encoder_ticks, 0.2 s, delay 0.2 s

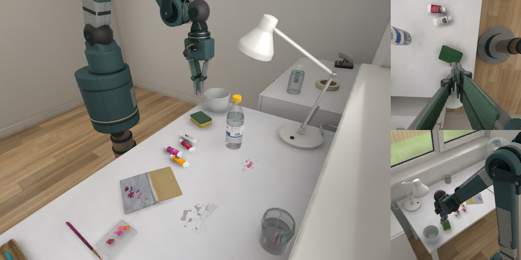R joints 36 18 147 -1 90 -81, 496 -345 155, -1 -3 -100, -72 70 -1, 2. Torso joints 153. Camera 361 -1244 542, 9 82 -56, 99 -14 -4
2455,2248,3720,2032,3067,1121,2,153

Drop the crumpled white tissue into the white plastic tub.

2369,2276,3717,2047,3074,1213,0,153
